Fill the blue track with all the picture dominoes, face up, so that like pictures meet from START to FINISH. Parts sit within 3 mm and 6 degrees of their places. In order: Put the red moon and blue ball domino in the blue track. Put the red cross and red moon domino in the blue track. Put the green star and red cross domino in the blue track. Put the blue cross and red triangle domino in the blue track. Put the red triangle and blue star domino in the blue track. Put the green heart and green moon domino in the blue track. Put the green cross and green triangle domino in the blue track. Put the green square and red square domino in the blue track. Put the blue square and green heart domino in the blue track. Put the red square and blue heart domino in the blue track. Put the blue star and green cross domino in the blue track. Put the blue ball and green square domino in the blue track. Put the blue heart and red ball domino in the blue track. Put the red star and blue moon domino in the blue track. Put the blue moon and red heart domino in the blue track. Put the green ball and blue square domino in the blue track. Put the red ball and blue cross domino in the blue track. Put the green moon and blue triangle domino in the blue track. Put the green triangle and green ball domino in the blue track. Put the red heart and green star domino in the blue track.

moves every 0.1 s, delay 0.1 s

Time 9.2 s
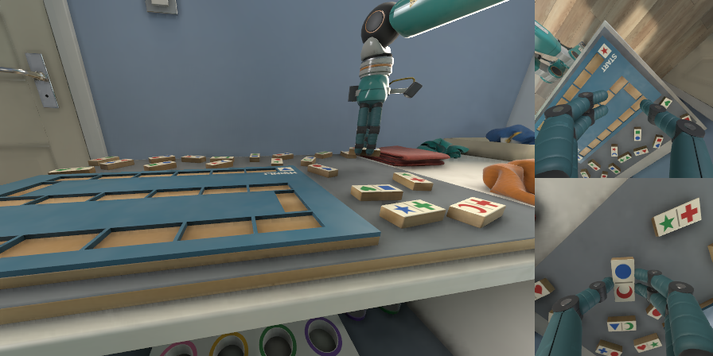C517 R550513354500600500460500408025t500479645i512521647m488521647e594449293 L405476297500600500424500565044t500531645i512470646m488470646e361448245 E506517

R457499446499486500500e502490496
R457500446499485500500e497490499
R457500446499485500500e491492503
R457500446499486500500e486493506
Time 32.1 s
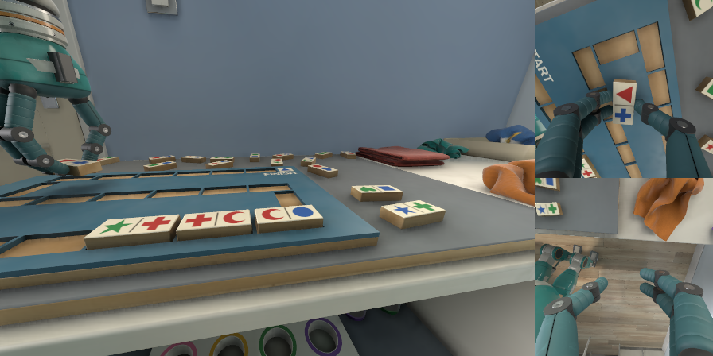C517 R599477279500600500596500527044t500469646i512530646m488530647e632443217 L427513311499600500512500599025t500521645i512479647m488479647e367445266 E506517

L508506483500482500500
L504506493499492500500
L501504498
hold
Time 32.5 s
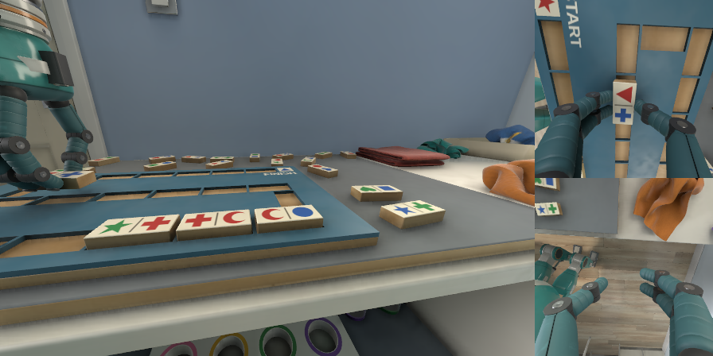C517 R599477279500600500596500527044t500469646i512530646m488530647e632443217 L431515303499600500484500599025t500521645i512479647m488479647e367445266 E506517

L500500500500500499500
hold
hold
L499501502499500500500
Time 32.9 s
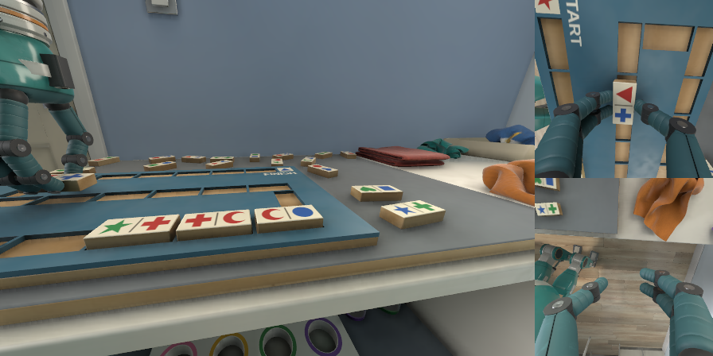C517 R599477279500600500596500527044t500469646i512530646m488530647e632443217 L431515303500600499484500599025t500521645i512479647m488479647e367445266 E506517

L498503503498500499500
L498506502
L498507501499500499500
L499507500
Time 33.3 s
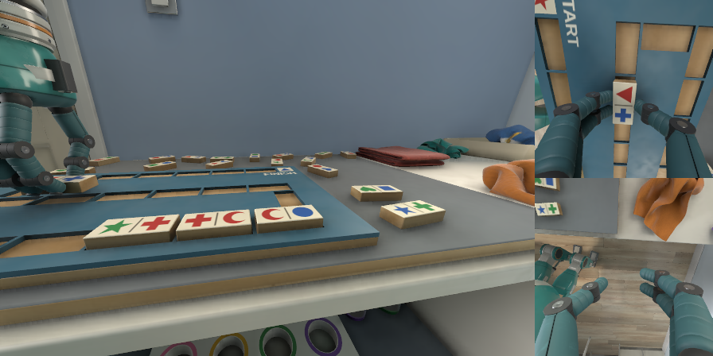C517 R599477279500600500596500527044t500469646i512530646m488530647e632443217 L430517303501600498484502599025t500521645i512479647m488479647e367446266 E506517

L500507500
L500506500
L500504500
Lt500491497i500509497m500509497
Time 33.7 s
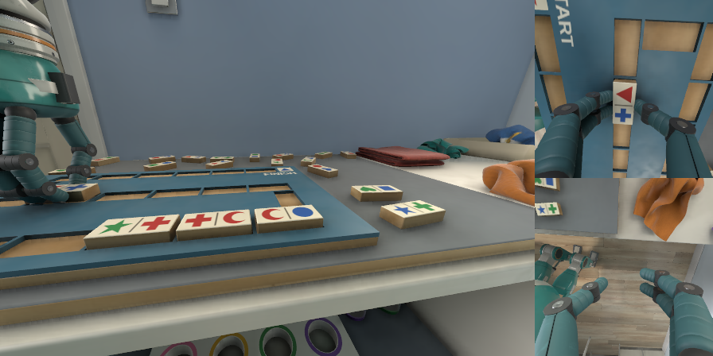C517 R599477279500600500596500527044t500469646i512530646m488530647e632443217 L430519304502600497484503599025t500521645i512479647m488479647e367446266 E506517

hold
hold
Lt500496499i500505499m500504499
L500500500t500499500i500500501m500500501
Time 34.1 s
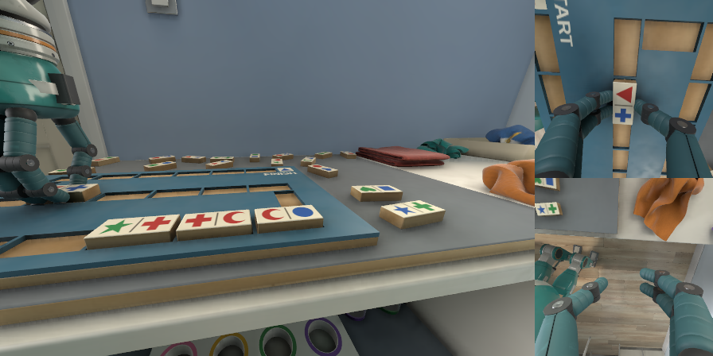C517 R599477279500600500596500527044t500469646i512530646m488530647e632443217 L430520304501600498484502599024t500521645i512479646m488479646e367446266 E506517

Lt500501500i500498500m500498500
Lt500503500i500497500m500497500
Lt500504500i500496500m500496500
Lt500508500i500493500m500493500
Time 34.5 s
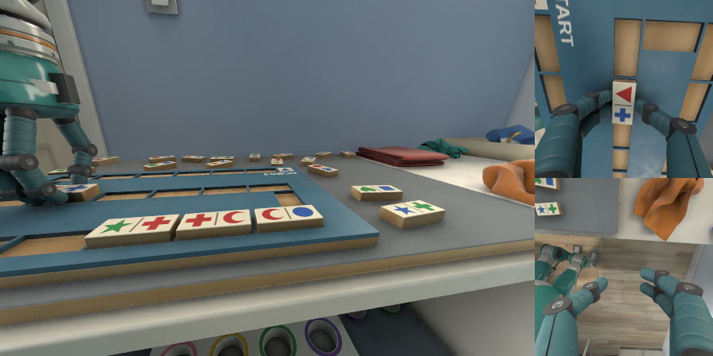C517 R599477279500600500596500527044t500469646i512530646m488530647e632443217 L430519304501600497484503599028t500522645i512477647m488477647e367446266 E506517

L500495500t500509501
L500489502t500510501
L502484511500501500500t500504500e503495504
L504483523500503500500t500501500e508493513
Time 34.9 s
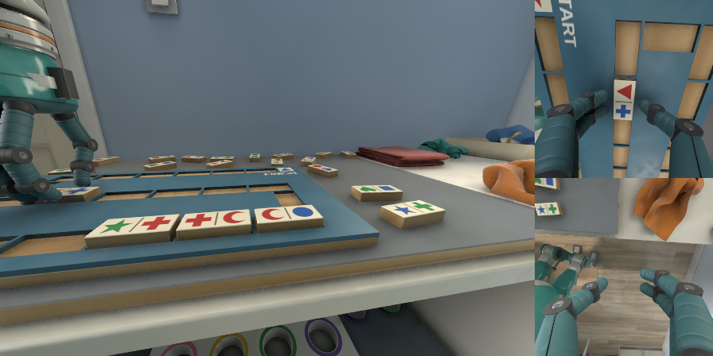C517 R599477279500600500596500527044t500469646i512530646m488530647e632443217 L430517304502600497484503599043t500531646i512471647m488471647e367446266 E506517

L507489539501506500500t500498500e515494525
L508496551501509500500
L509500557501510501500
L510500559501510501500
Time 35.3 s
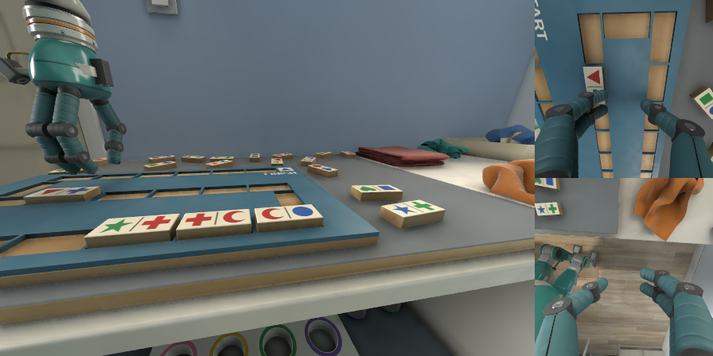C517 R599477279500600500596500527044t500469646i512530646m488530647e632443217 L433512319502600498492502600044t500531646i512470647m488470647e373444276 E506517

L510500559501509501500e531501537
L510500560501509500500e533502535
L510500560502510500500e535506534
L510500560502510501500e538508532
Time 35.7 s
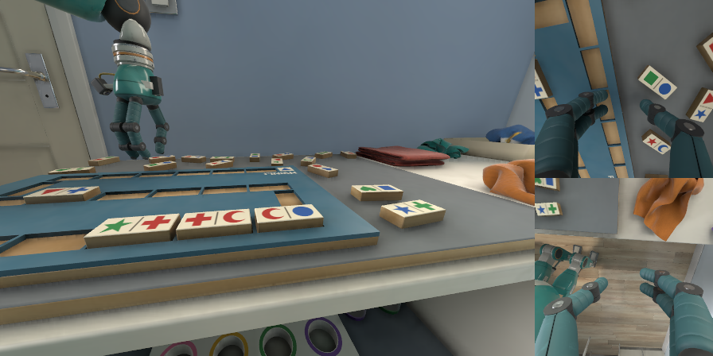C517 R599476279500600500596500527044t500469646i512530646m488530647e632443217 L437512345501600498506502600044t500531646i512470647m488470647e386444292 E506517

L510500559501510501500e544509532
L510501556501509501500
L508506546502507500500
L505511533502506500500
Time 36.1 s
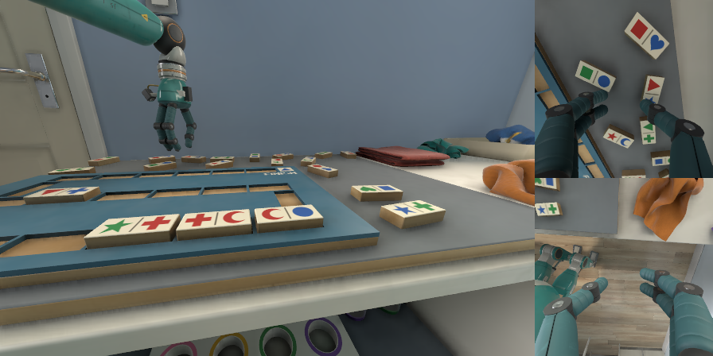C517 R599477279500600500596500527044t500469646i512530646m488530647e632443217 L441512370500600498521501598044t500531646i512470647m488470647e404449306 E506517

L502513519
L501513508
L500508502
L500503500
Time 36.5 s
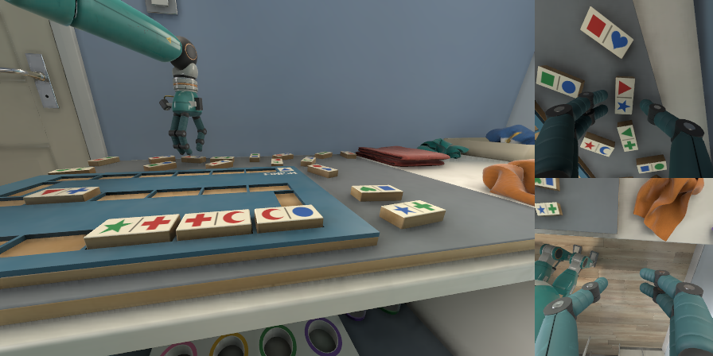C517 R599477279500600500596500527044t500469646i512530646m488530647e632443217 L443518379500600500526500597044t500531646i512470647m488470647e414454311 E506517

hold
hold
L500507500t500496500i500505500m500505500
L500513501t500495500i500506500m500506500
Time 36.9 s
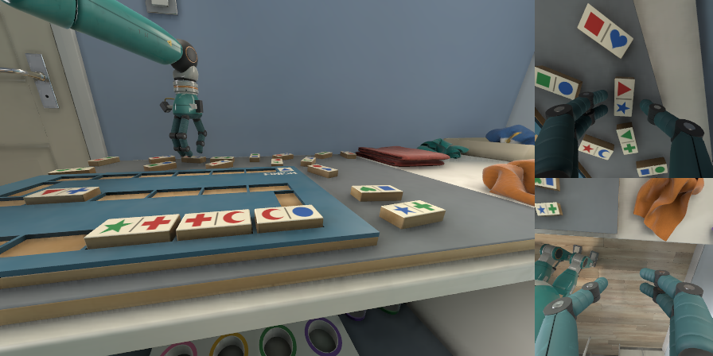C517 R599477279500600500596500527044t500469646i512530646m488530647e632443217 L443518379500600500526500597044t500531646i512470647m488470647e413454310 E506517

L500512501t500495500
L500507500t500495500i500506500m500506500
Lt500495500i500506500m500506500
Lt500495500i500506500m500506500
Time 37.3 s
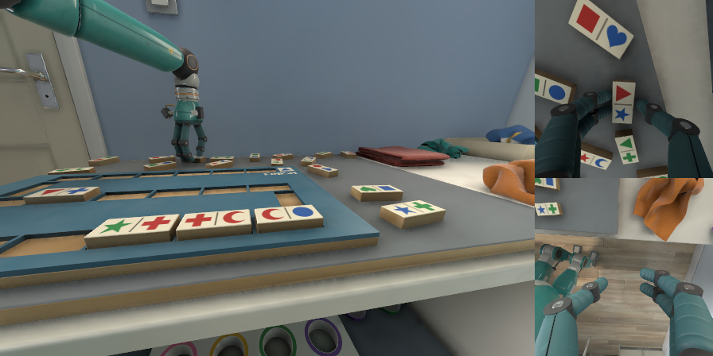C517 R599477279500600500596500527044t500469646i512530646m488530647e632443217 L443523379500600500526500597032t500526646i512476647m488476647e413456311 E506517

Lt500495500i500506500m500506500
L500499500t500498499i500502499m500502499
L500493500t500494498i500505498m500505498
L500485499500501501500t500489496i500508497m500508497
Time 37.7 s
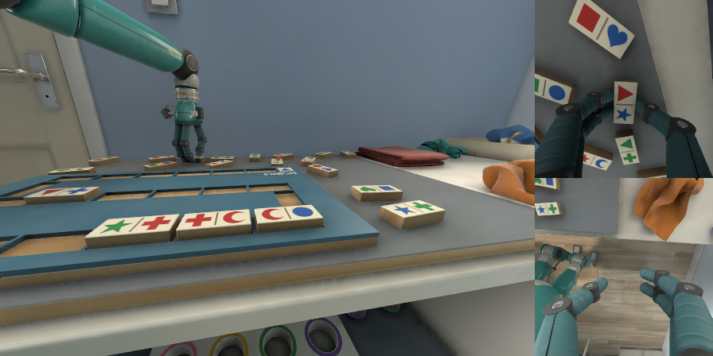C517 R599477279500600500596500527044t500469646i512530646m488530647e632443217 L443522379500600500526500597026t500523646i512480647m488480647e413456311 E506517

L498478494500507501500t500488496
L494477486499514500500t500488496i500509497m500509497
L489483475499524499500
L487492466499533499500
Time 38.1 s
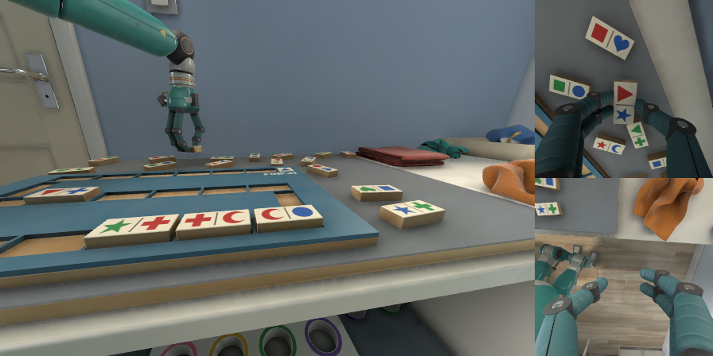C517 R599477279500600500596500527044t500469646i512530646m488530647e632443217 L440513373500600500545500589025t500522645i512480647m488480647e406451307 E506517

L486498462499538500500
L485500460499540500500
L485501460499540500500e465493473
L485500460499540500500
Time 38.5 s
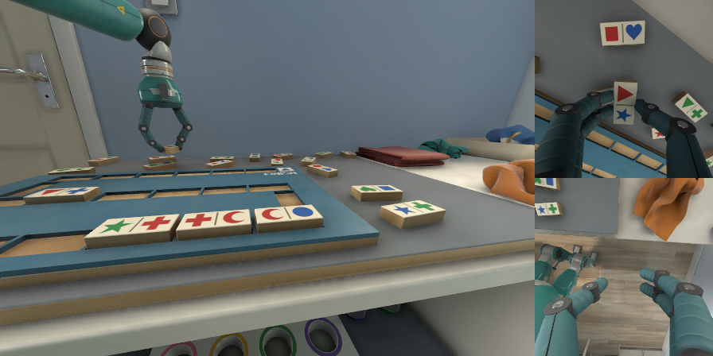C517 R599477279500600500596500527044t500469646i512530646m488530647e632443217 L435512359500600501583500556025t500522645i512480647m488480647e393449299 E506517

L486500460499540499500
L485500460499540499500
L485500460499540500500
L485500460499540500500
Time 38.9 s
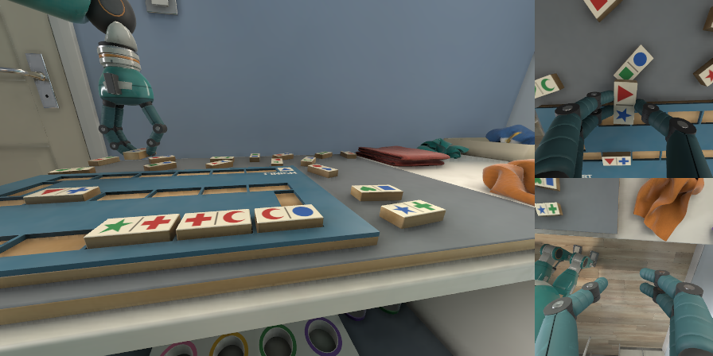C517 R599477279500600500596500527044t500469646i512530646m488530647e632443217 L428512341501600501600499500025t500522645i512480647m488480647e380447287 E506517

L485500460499540500500
L484500460499540500500
L485500460499540500500
L485500460499540500500
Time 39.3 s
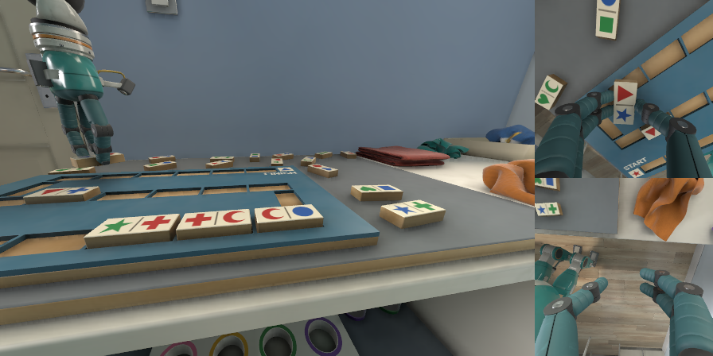C517 R599477279500600500596500527044t500469646i512530646m488530647e632443217 L422512324501600501583500444025t500522645i512480647m488480647e370447272 E506517

L485499461499540500500
L485500462499539500500
L487503466499535500500
L490505472499529500500
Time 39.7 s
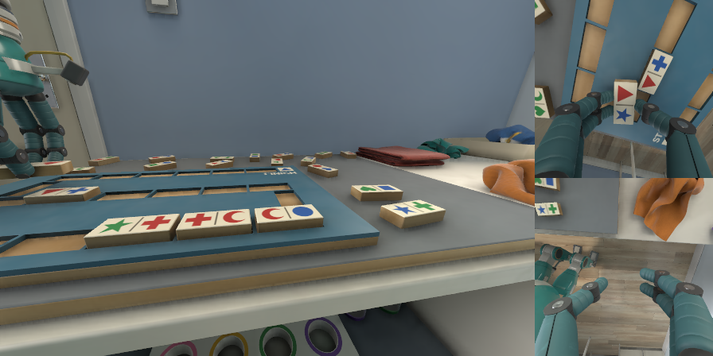C517 R599477279500600500596500527044t500469646i512530646m488530647e632443217 L415513307501600501538501408025t500522645i512480647m488480647e363446256 E506517

L494506482499518500500e496503483
L497506492500508500500
hold
L499501500499500500500
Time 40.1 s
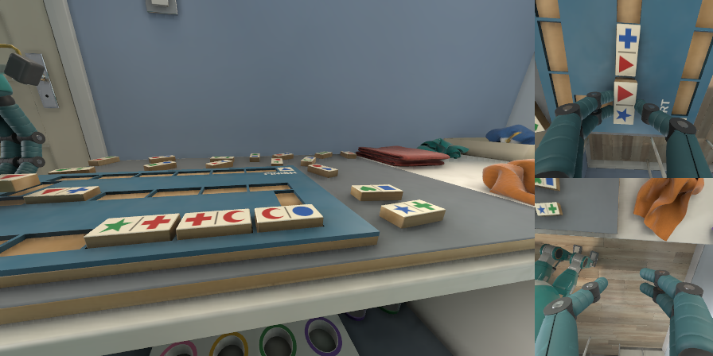C517 R599476279500600500596500527044t500469646i512530646m488530647e632443217 L413515301501600501516501401025t500522645i512480647m488480647e361446247 E506517

hold
hold
L500504500
L499508501501500500500
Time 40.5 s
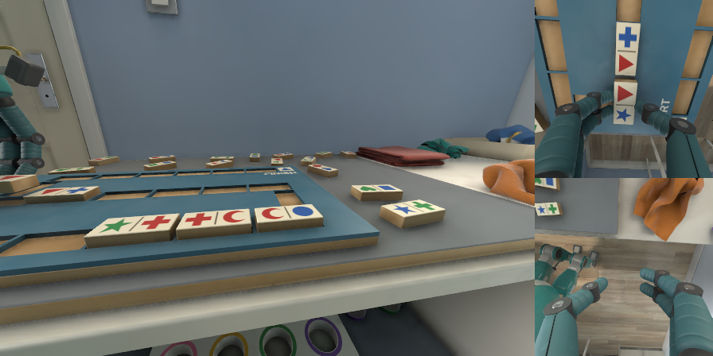C517 R599476279500600500596500527044t500469646i512530646m488530647e632443217 L413515301501600500516500401025t500522645i512480647m488480647e361446247 E506517

L499509501
L499508500
L500506500
L500504500
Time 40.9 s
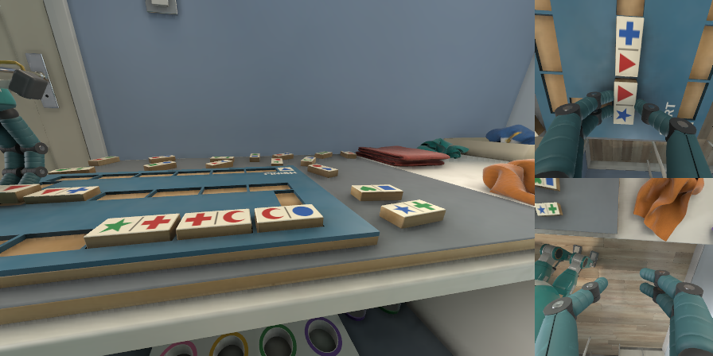C517 R599476279500600500596500527044t500469646i512530646m488530647e632443217 L413519301501600501516501401025t500522645i512480647m488480647e361446247 E506517

L500502500
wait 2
Lt500494498i500504499m500504499
L500500500t500500501i500501500m500501500
Lt500502500i500498500m500498500
Lt500503500i500497500m500497500
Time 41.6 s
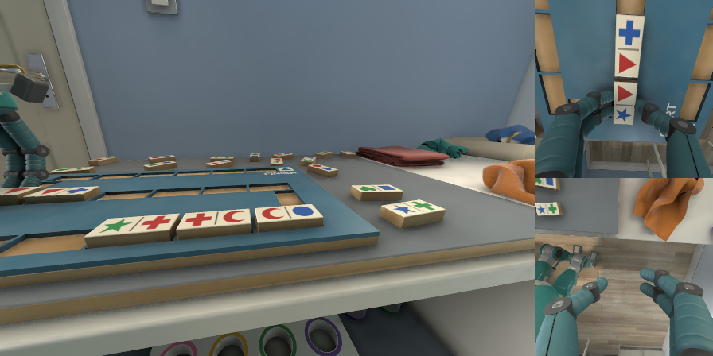C517 R599477279500600500596500527044t500469646i512530646m488530647e632443217 L413519301501600501516501401025t500523645i512480647m488480647e361446248 E506517

Lt500504500i500496500m500496500
L500499500t500508500i500492500m500492500
L500494501t500509500
L499489503t500505500
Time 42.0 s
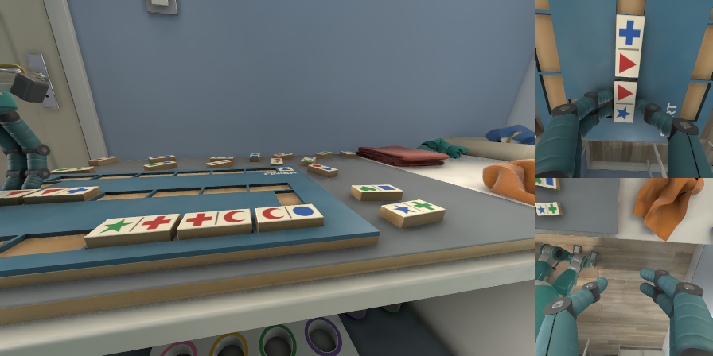C517 R599476279500600500596500527044t500469646i512530646m488530647e632443217 L413519301501600501516501401034t500527646i512476647m488475647e361446248 E506517

L494485512500498500500
L488484525500495500500t500499500
L479489542499491500500
L472496556499489500500
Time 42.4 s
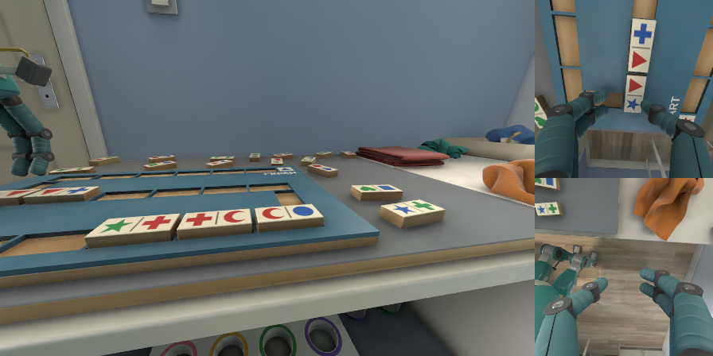C517 R599476279500600500596500527044t500469646i512530646m488530647e632443217 L410513307501600501520501402044t500532646i512471647m488470647e362446249 E506517

L469500563500488501500
L469502562500488502500
L474507550500490502500
L481511537501493501500
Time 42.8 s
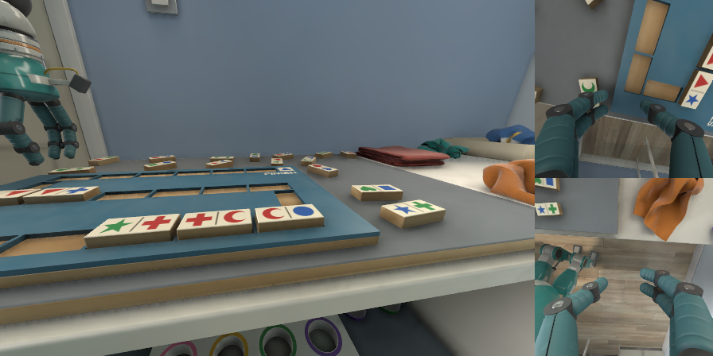C517 R599476279500600500596500527044t500469646i512530646m488530647e632443217 L398512332501600499536499407044t500531646i512470647m488470647e366447264 E506517

L489513520501496501500
L496513507e503501506
L499508501e501498501
hold
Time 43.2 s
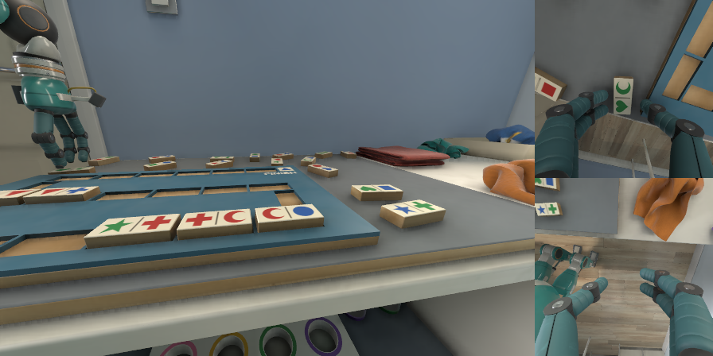C517 R599476279500600500596500527044t500469646i512530646m488530647e632443217 L392517342500600499543499410044t500531646i512470647m488470647e369449272 E506517

hold
hold
L500508500500499500500t500495500i500505500m500505500
L500514500i500506500m500506500
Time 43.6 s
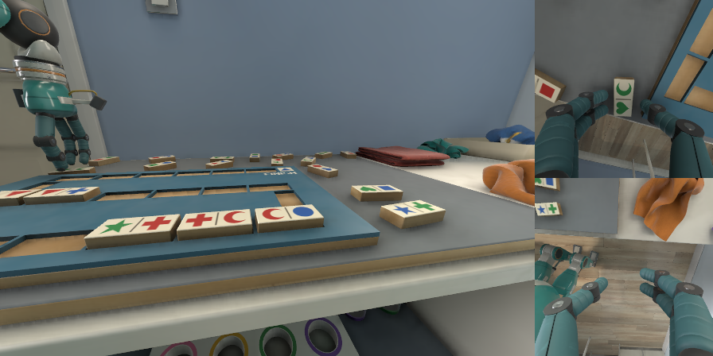C517 R599477279500600500596500527044t500469646i512530646m488530647e632443217 L392518342500600500543500410044t500531646i512470647m488470647e369449272 E506517

L500512500t500495500
L500506500t500495500i500506500m500506500
Lt500495500i500506500m500506500
Lt500495500i500506500m500506500
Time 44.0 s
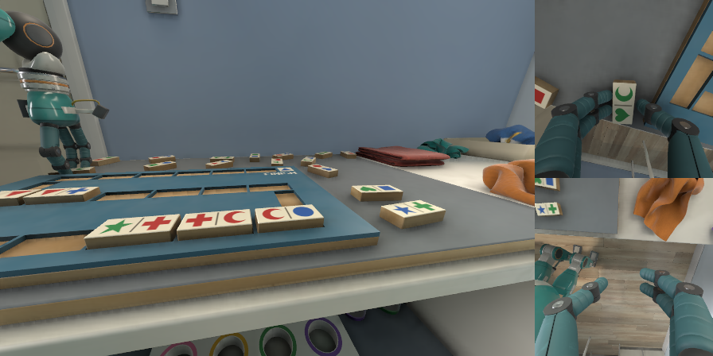C517 R599477279500600500596500527044t500469646i512530646m488530647e632443217 L392523342500600500543500410030t500525646i512477647m488477647e369450272 E506517

Lt500495500i500506500m500506500
L499499500t500497499i500502499m500502499
L500493500t500493498i500505498m500505498
L502485500t500489496i500508497m500508497
L511479500500501500500t500488496i500509497m500509497
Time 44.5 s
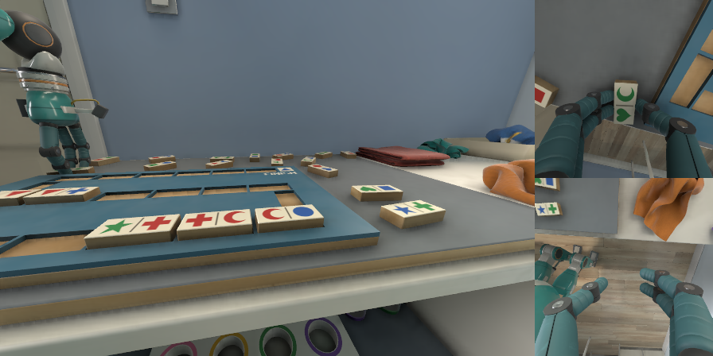C517 R599477279500600500596500527044t500469646i512530646m488530647e632443217 L392522342500600500543500410026t500523646i512480647m488480647e369449272 E506517

L523477499500502500500t500488496i500509497m500509497
L541483499500504500500
L555491498500505500500
L563497497500506500500e516496523
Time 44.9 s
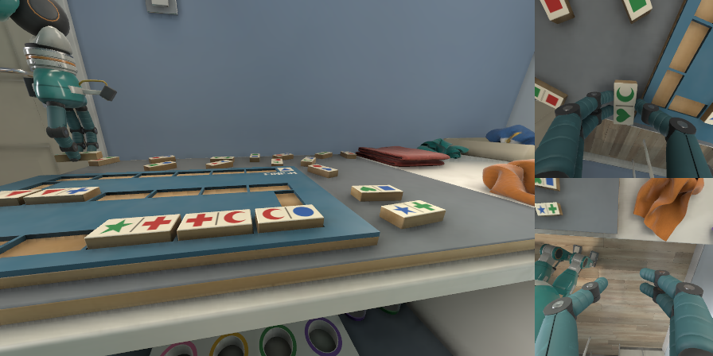C517 R599477279500600500596500527044t500469646i512530646m488530647e632443217 L402513342500600500541500409025t500522645i512480647m488480647e370448274 E506517

L564500497500506500500e520497527
L565500497500506500500e523499529
L565501496500506499500e529499532
L565500497500506499500e531499531
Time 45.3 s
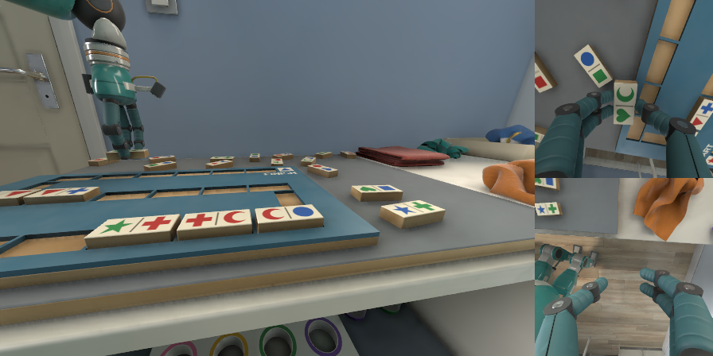C517 R599477279500600500596500527044t500469646i512530646m488530647e632443217 L429512340499600500532500405025t500522645i512480647m488480647e379447286 E506517

L565499497500507500500e536500532
L565500497500507500500e540500531
L563500497500506499500e543498528
L555503497500505499500
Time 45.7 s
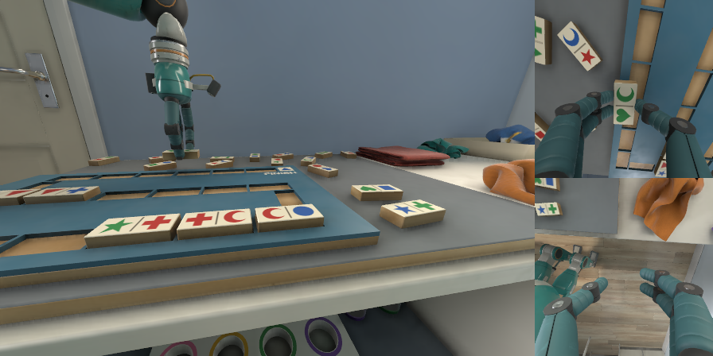C517 R599476279500600500596500527044t500469646i512530646m488530647e632443217 L457512339499600500523500403025t500522645i512480647m488480647e394447299 E506517

L545505498501504500500
L527506498500503500500
L512505499
L503504500
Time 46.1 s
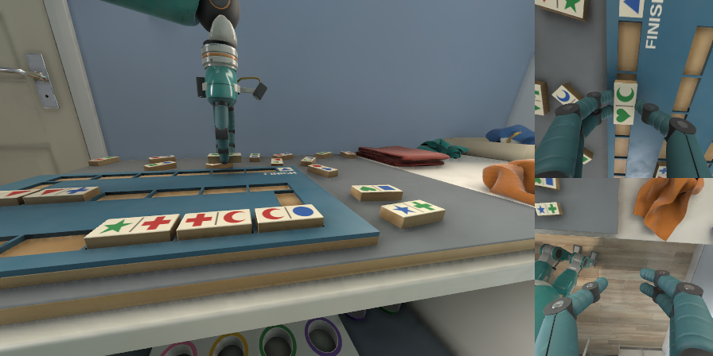C517 R599477279500600500596500527044t500469646i512530646m488530647e632443217 L476514337499600500517500401024t500522645i512480647m488480647e409447307 E506517

hold
hold
hold
L499503500
L499507500
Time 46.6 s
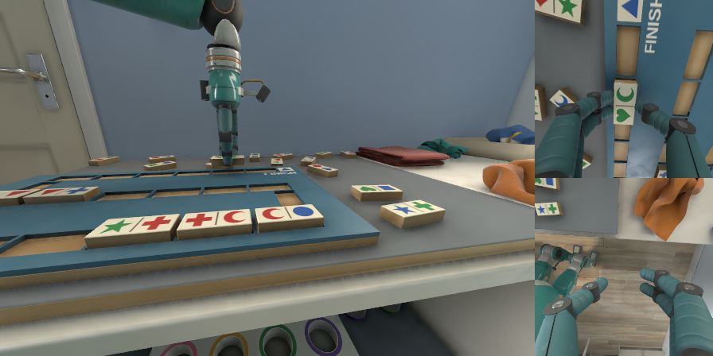C517 R599477279500600500596500527044t500469646i512530646m488530647e632443217 L477515337499600500516500401024t500522645i512480647m488480647e409448308 E506517

L499509500
L500508499
L500506499
L500504500
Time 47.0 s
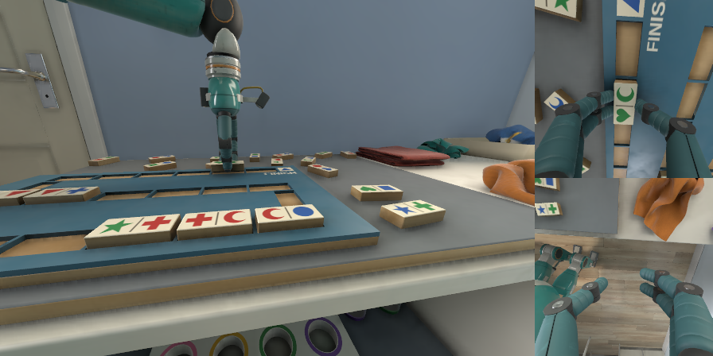C517 R599477279500600500596500527044t500469646i512530646m488530647e632443217 L477518337499600500517500401024t500522645i512480647m488480647e409450308 E506517

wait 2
Lt500491497i500507498m500507498
Lt500497499i500502499m500502499
Lt500501500i500499500m500499500
Lt500502500i500498500m500498500
Lt500503500i500497500m500497500
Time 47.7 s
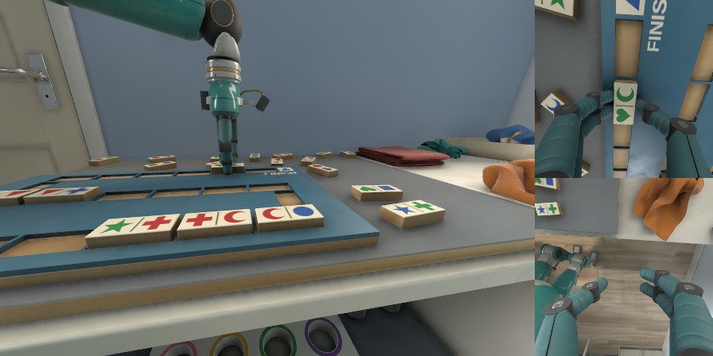C517 R599477279500600500596500527044t500469646i512530646m488530647e632443217 L477519337500600500517500401028t500524646i512479647m488479647e409450308 E506517

L500499500t500504500i500496500m500496500
L500494500t500509500i500490500m500492500
L499489503t500506500i500492500
L496485512500501500500i500495500
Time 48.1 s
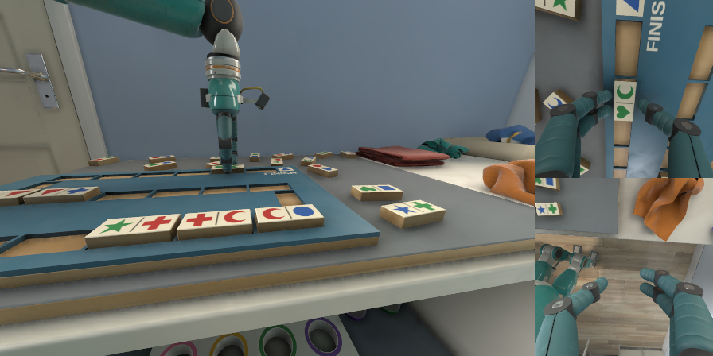C517 R599477279500600500596500527044t500469646i512530646m488530647e632443217 L477517337500600500516500401039t500529646i512473647m488474647e409450308 E506517

L492484524500503500500
L487489540500505500500
L484496553500506500500e514504506
L482500559500506500500e521507509
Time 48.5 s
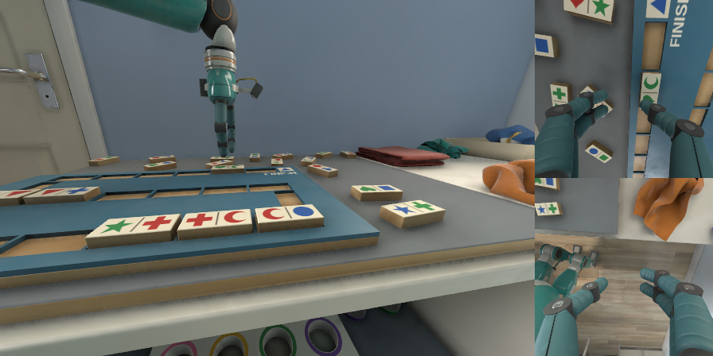C517 R599477279500600500596500527044t500469646i512530646m488530647e632444217 L472512354500600499510499401044t500531646i512470647m488470647e412449309 E506517

L482501559500506500500e527509510
L484506549501506500500
L488511535501505501500
L494513520
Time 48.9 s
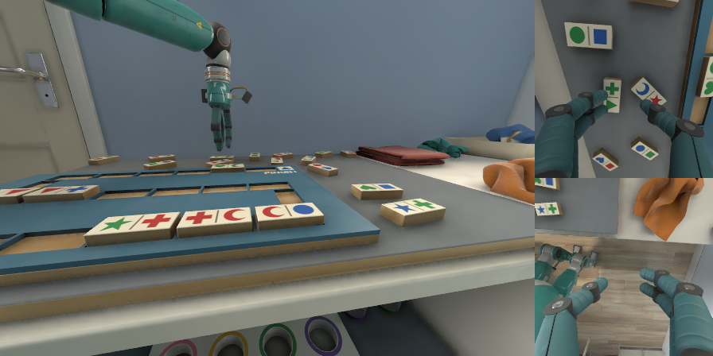C517 R604475282500600500596500527044t500469646i512530646m488530647e637442219 L471512376500600499502499400044t500531646i512470647m488470647e425451315 E506517

L498512508
L500508501501500500500
hold
L500500500
